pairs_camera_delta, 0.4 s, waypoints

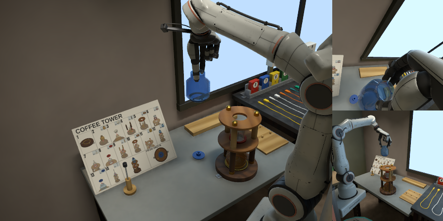R 120 -146 1092, 6 85 53, 21 -53 82, 49, tips 22 30 177, 33 100 178, 9 100 178, -15 61 80, -31 59 72. Base. Camera 935, -7 -85 -52

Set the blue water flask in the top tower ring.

position x=+69 y=-32 z=-23 rotation rx=+0.7 ry=+14.7 rz=+8.1 grip=-15 thumb thumb_x=+1 thumb_y=+15 thumb_z=-3 index index_x=-1 index_y=-7 index_z=-1 middle middle_x=+0 middle_y=-8 middle_z=-2 ring ring_x=+0 ring_y=+0 ring_z=+0 little little_x=+1 little_y=+0 little_z=+0
